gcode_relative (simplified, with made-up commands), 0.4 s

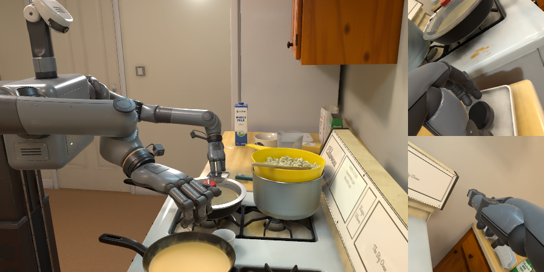R 504 -468 1164, 31 -26 -91, 71 -58 41, 0, tips 66 95 79, 27 81 104, 6 85 110, -16 79 105. L 538 334 934, 1 0 -100, -20 98 0, 50, tips 17 -14 124, 27 -80 125, 6 -80 124, -13 -40 67. Base. Camera 568 -1065 1507, -5 96 -28, 100 4 -3

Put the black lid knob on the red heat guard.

T2 G91 G1 X0.0 Y0.0 Z0.0 A0.0 B0.0 C0.0 S32.8
T2 M100 (thumb) -0.1 -11.1 0.0
T2 M100 (index) -1.1 10.9 0.0
T2 M100 (middle) 0.0 10.5 0.0
